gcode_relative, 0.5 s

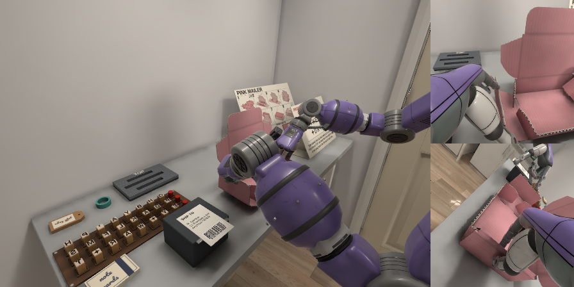R 497 -109 50, 18 0 -98, 5 100 1, 9, tips 16 31 124, 15 65 125, 6 44 65, -10 43 58. L 482 159 109, -2 -58 -82, -100 -2 5, 71, tips 15 12 123, 16 -105 124, 7 -43 74, -10 -40 66. Base. Camera 177 614 449, 62 -68 -39, -73 -68 1

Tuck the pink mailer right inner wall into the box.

T1 G91 G1 X-1.0 Y-8.1 Z0.3 A-0.1 B0.1 C0.4 S0.0
T1 M100 (thumb) -0.1 3.7 -3.2
T1 M100 (index) 1.0 -4.0 -4.1
T1 M100 (middle) 0.1 1.0 -1.6
T2 G91 G1 X-0.4 Y-2.3 Z-2.4 A-3.6 B1.0 C-0.5 S70.1
T2 M100 (index) -1.2 -0.2 -0.2
